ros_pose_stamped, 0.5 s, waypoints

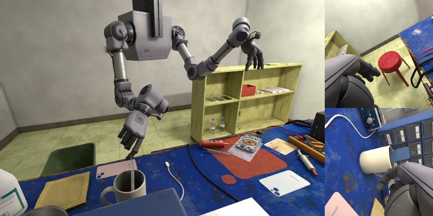R 452 -438 83, -25 -56 -79, 87 -49 7, 43, tips 15 7 120, 24 86 121, 5 43 74, -11 40 66, -27 38 59. L 552 286 302, 7 -1 -100, -20 -98 -1, 96, tips 15 12 123, 26 -105 124, 5 -106 125, -16 -106 122, -40 -102 103. Base. Camera 896 -641 406, -72 60 -34, 65 76 -3
right_pose: {position: {x: 0.4520, y: -0.4383, z: 0.0827}, orientation: {x: 0.822, y: 0.468, z: -0.261, w: 0.193}}
right_gripper: {position: 0.0432}
right_thumb: {thumb_x: 0.0151, thumb_y: 0.0066, thumb_z: 0.1203}
right_index: {index_x: 0.0242, index_y: 0.0863, index_z: 0.1215}
right_middle: {middle_x: 0.0050, middle_y: 0.0433, middle_z: 0.0739}
right_ring: {ring_x: -0.0113, ring_y: 0.0399, ring_z: 0.0661}
right_little: {little_x: -0.0271, little_y: 0.0378, little_z: 0.0592}
left_pose: {position: {x: 0.5523, y: 0.2857, z: 0.3018}, orientation: {x: -0.994, y: 0.100, z: -0.036, w: 0.000}}
left_gripper: {position: 0.0960}
left_thumb: {thumb_x: 0.0150, thumb_y: 0.0120, thumb_z: 0.1231}
left_index: {index_x: 0.0259, index_y: -0.1054, index_z: 0.1244}
left_middle: {middle_x: 0.0050, middle_y: -0.1062, middle_z: 0.1253}
left_ring: {ring_x: -0.0161, ring_y: -0.1063, ring_z: 0.1217}
left_little: {little_x: -0.0397, little_y: -0.1020, little_z: 0.1032}
base: {forward: 0.0000, left: 0.0000, turn_left: 0.000}

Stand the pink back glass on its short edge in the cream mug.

right_pose: {position: {x: 0.4382, y: -0.4259, z: 0.0264}, orientation: {x: 0.785, y: 0.446, z: -0.346, w: 0.255}}
right_gripper: {position: 0.0434}
right_thumb: {thumb_x: 0.0153, thumb_y: 0.0067, thumb_z: 0.1202}
right_index: {index_x: 0.0241, index_y: 0.0871, index_z: 0.1214}
right_middle: {middle_x: 0.0050, middle_y: 0.0433, middle_z: 0.0740}
right_ring: {ring_x: -0.0115, ring_y: 0.0399, ring_z: 0.0655}
right_little: {little_x: -0.0274, little_y: 0.0377, little_z: 0.0589}
left_pose: {position: {x: 0.5522, y: 0.2853, z: 0.3017}, orientation: {x: -0.994, y: 0.100, z: -0.036, w: 0.000}}
base: {forward: -0.0001, left: -0.0002, turn_left: 0.000}
